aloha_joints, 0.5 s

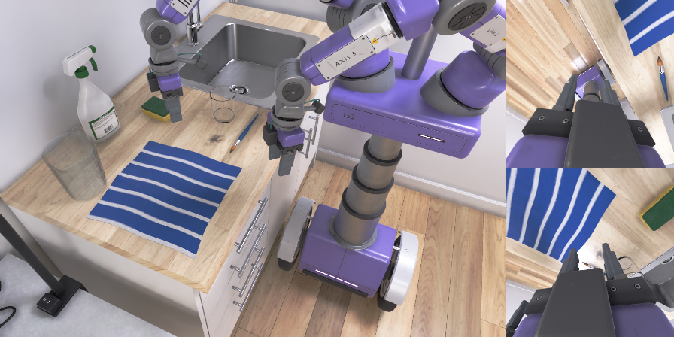R joints 39 28 -13 92 -8 45 0, 337 -542 156, 2 1 -100, -70 -72 -2, 46. L joints -43 66 8 82 -30 48 25, 373 -229 130, 4 -4 -100, -70 -72 0, 46. Torso joints 384. Camera 951 -49 766, -62 -27 -74, -41 91 1
[-0.744, 1.159, 0.144, 1.424, -0.517, 0.836, 0.440, 0.49, 0.682, 0.488, -0.220, 1.612, -0.143, 0.790, -0.005, 0.49, 0.384]

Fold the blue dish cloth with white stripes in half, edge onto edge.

[-0.815, 1.402, 0.237, 1.141, -0.588, 0.885, 0.164, 0.34, 0.782, 0.710, -0.263, 1.351, -0.001, 0.799, 0.179, 0.34, 0.384]
